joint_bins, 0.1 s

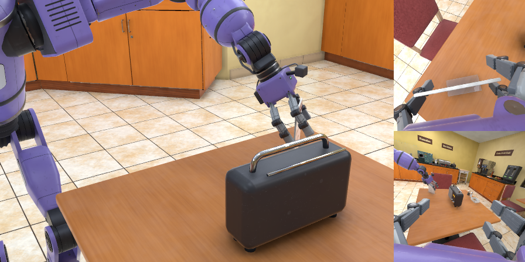R joints 47 60 10 131 -82 48 -16, 541 -73 320, 41 90 -15, 91 -42 -2, 128. L joints -46 101 52 90 -107 40 58, 533 691 77, 42 36 -83, 65 -76 0, 123. Torso joints 313. Camera 1328 -63 553, -80 44 -41, 49 87 -3

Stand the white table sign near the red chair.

128 128 128 128 128 128 128 255 128 128 128 128 128 128 128 254 128
